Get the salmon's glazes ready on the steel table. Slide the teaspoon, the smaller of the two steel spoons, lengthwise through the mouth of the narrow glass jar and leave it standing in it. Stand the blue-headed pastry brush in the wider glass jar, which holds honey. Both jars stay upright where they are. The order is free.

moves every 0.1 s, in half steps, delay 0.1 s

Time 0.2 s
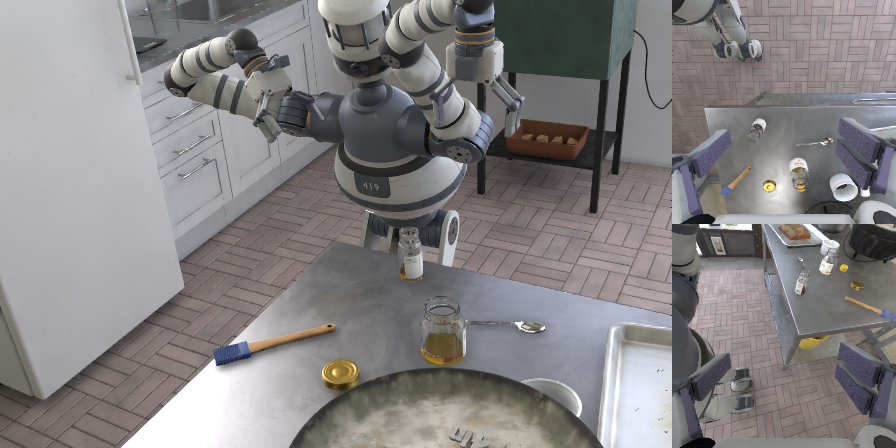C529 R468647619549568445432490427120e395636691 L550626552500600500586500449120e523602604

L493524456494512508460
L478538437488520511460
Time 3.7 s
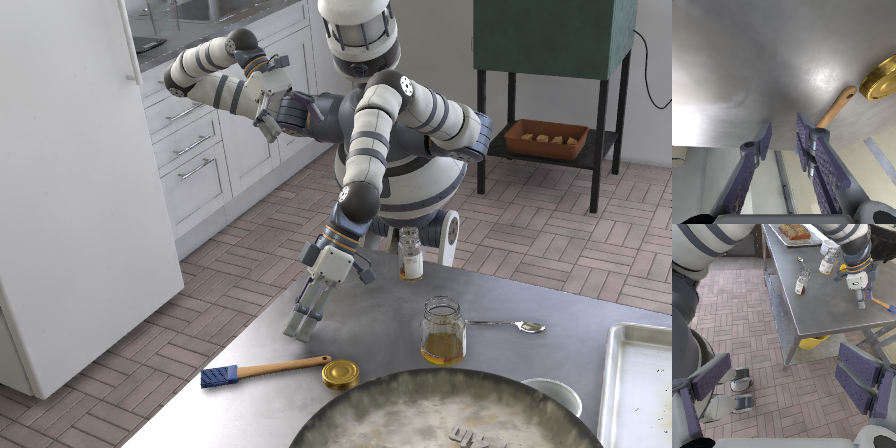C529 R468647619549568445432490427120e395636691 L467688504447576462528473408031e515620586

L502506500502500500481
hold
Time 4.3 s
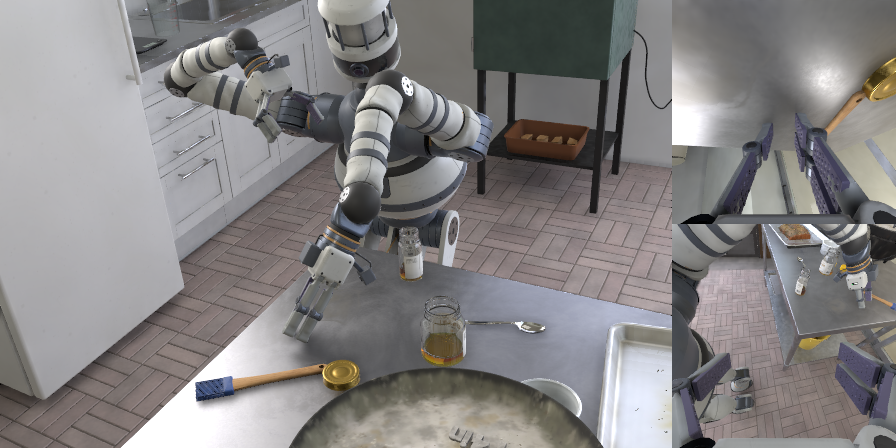C529 R468647619549568445432490427120e395636691 L468688504447576463529474408019e515620586

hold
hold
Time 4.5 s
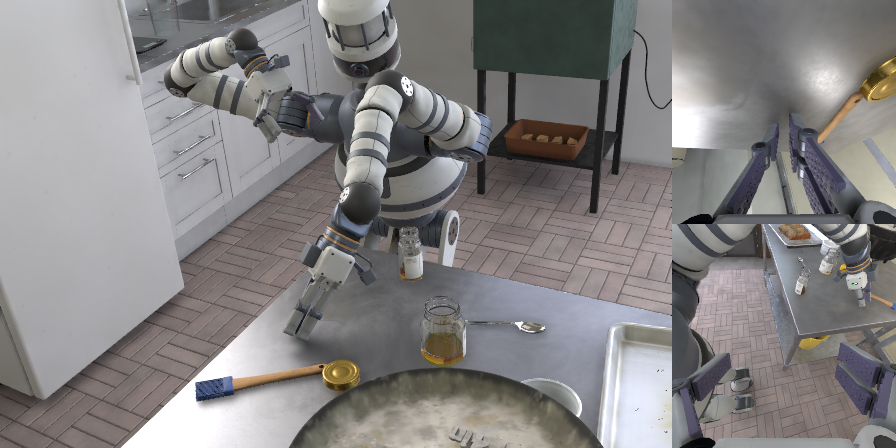C529 R468647619549568445432490427120e395636691 L468688503447576462528474408013e515620586

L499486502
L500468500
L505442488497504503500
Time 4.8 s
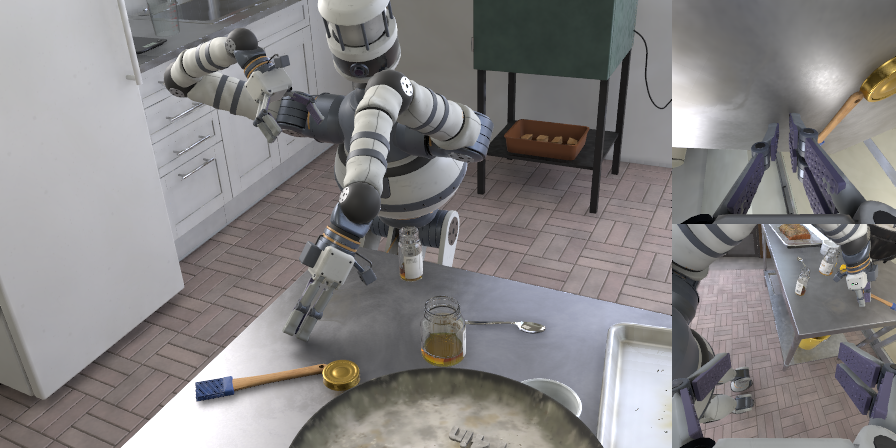C529 R468647619549568445432490427120e395636691 L468687504447576462528474408013e515620586

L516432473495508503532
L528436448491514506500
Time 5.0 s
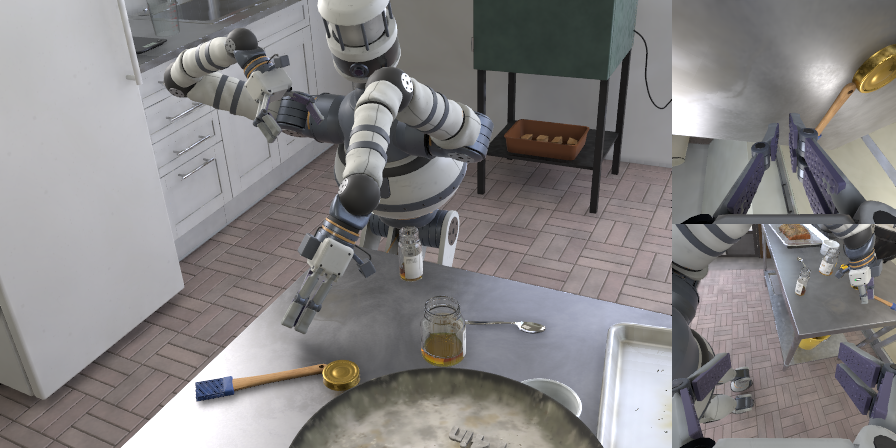C529 R468647619549568445432490427120e395636691 L468682503447576462528473408013e516618587

L534452430490518509500
L529480425488516509500
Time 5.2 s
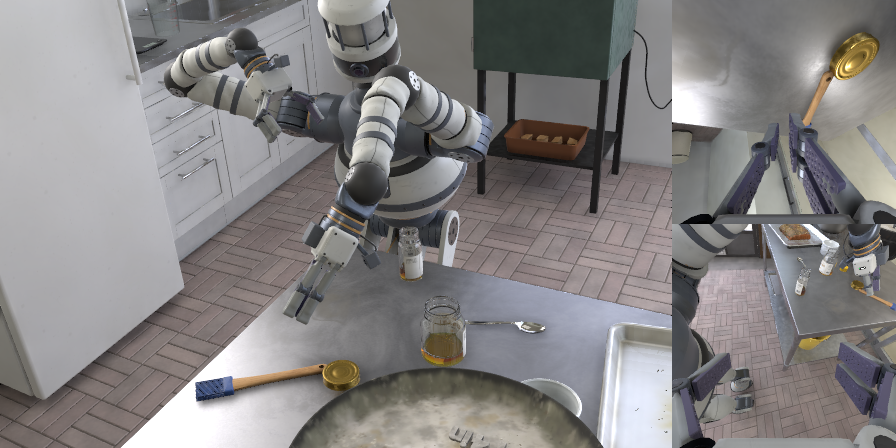C529 R468647619549568445432490427120e395636691 L470675499444574462524471407013e519618584

L517502436490512509500
L502516458493508506500
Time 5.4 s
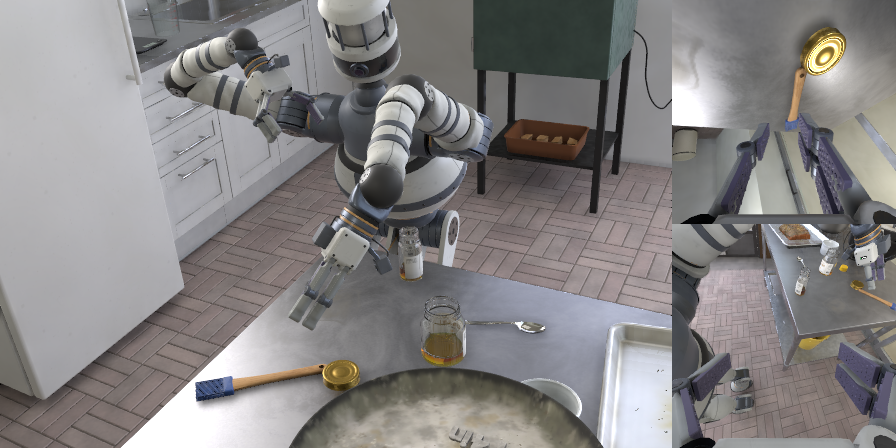C529 R468647619549568445432490428120e395636691 L474673490439570464519468407045e526624574

L494518475495504503500
hold
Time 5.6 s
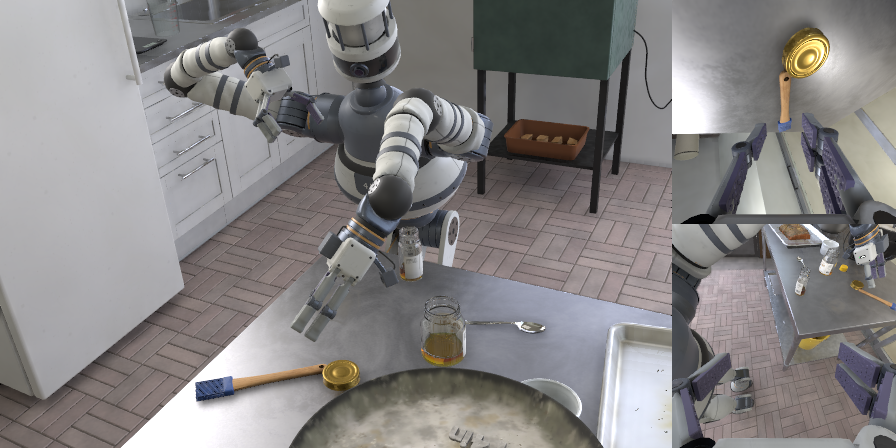C529 R468647619549568445432490427120e395636691 L474674486437569464516467407045e527627571

hold
hold
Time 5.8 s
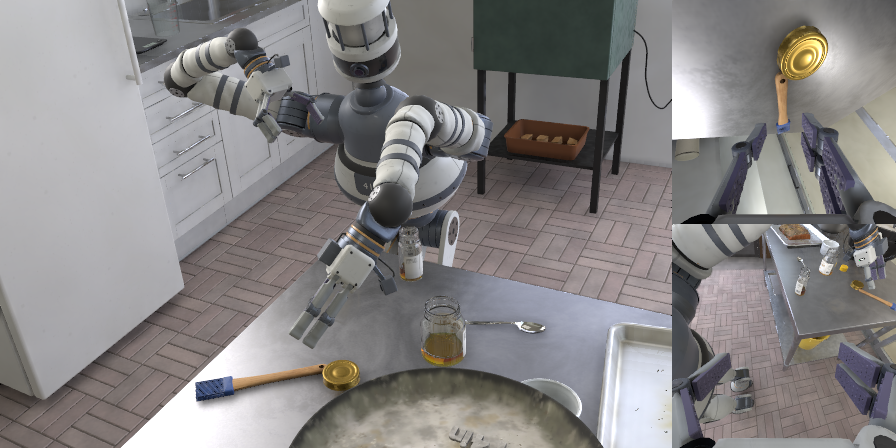C529 R468647619549568445432490427120e395636691 L473675485436568464516466407045e527628571

L493506496
L485512489
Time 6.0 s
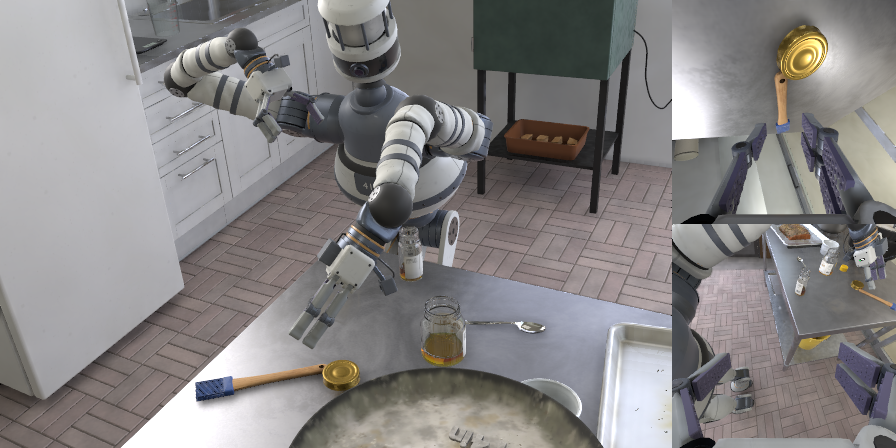C529 R468647619549568445432490427120e395636691 L473675485436568463517466408045e527628571

L478522485
L475528484
